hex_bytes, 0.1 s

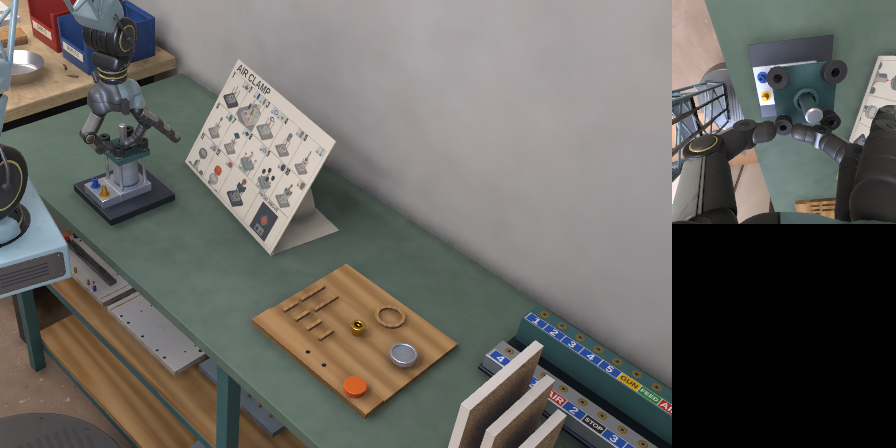R -389 1023 1534, 0 100 0, 83 0 56, 17, tips 0 -22 158, 30 121 160, 0 19 160, -30 124 157. Camera 1187, 6 61 79, 100 -10 0

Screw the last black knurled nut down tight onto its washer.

7F48008038027F1A27FD08008008008007E08128008008008007EF811
